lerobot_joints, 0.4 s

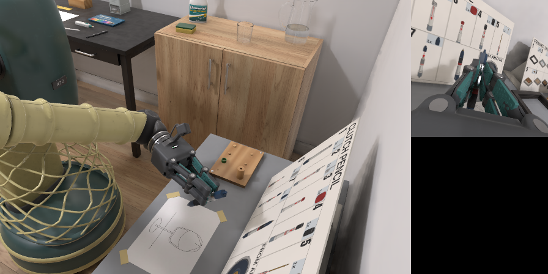R joints 118 40 49 121 18 90 112, 830 -240 131, 90 -41 -15, -39 -91 14, 12. Torso joints 458. Base. Camera 997 -678 642, -29 73 -62, 91 40 4
{"j1.pos": 117.6, "j2.pos": 39.7, "j3.pos": 49.0, "j4.pos": 120.5, "j5.pos": 18.5, "j6.pos": 90.3, "j7.pos": 111.7, "grip.pos": 10, "t1.pos": 457.9, "forward.pos": 0.0, "left.pos": 0.0, "turn_left.pos": 0.0}

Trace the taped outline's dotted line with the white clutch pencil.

{"j1.pos": 121.3, "j2.pos": 38.9, "j3.pos": 47.2, "j4.pos": 124.4, "j5.pos": 22.3, "j6.pos": 80.3, "j7.pos": 101.8, "grip.pos": 0, "t1.pos": 457.4, "forward.pos": 0.0, "left.pos": 0.1, "turn_left.pos": 0.0}
